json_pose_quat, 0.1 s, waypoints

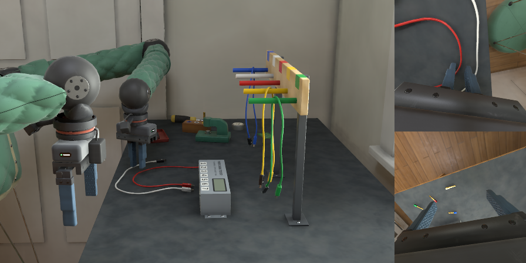R 592 -583 174, 0 0 -100, 0 100 0, 110. L 570 4 34, 0 0 -100, -93 38 0, 20. Camera 856 -1351 528, -8 96 -28, 100 8 -1
{"right": {"position": [0.592, -0.583, 0.174], "rotation": [0.001, 0.000, -1.000, -0.001], "gripper": 0.110}, "left": {"position": [0.570, 0.004, 0.034], "rotation": [0.002, -0.559, 0.829, 0.000], "gripper": 0.020}}

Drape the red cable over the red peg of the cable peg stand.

{"right": {"position": [0.592, -0.583, 0.173], "rotation": [0.001, 0.000, -1.000, 0.000]}, "left": {"position": [0.572, 0.004, 0.014]}}
